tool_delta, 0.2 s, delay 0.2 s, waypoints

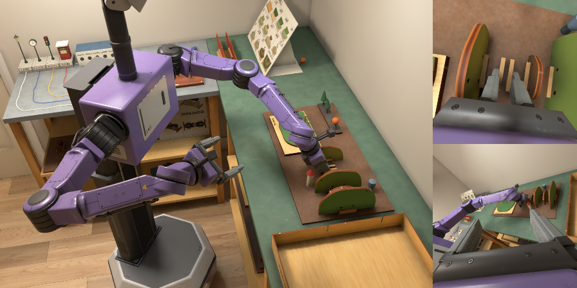R -22 828 875, 63 30 71, 59 40 -70, 94. L 336 1176 1151, 50 86 7, 14 0 -99, 25. Base. Camera 2053, -4 67 74, 100 6 0

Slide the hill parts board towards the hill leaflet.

R500499501500500500500 L498449498501501499475 B500500500
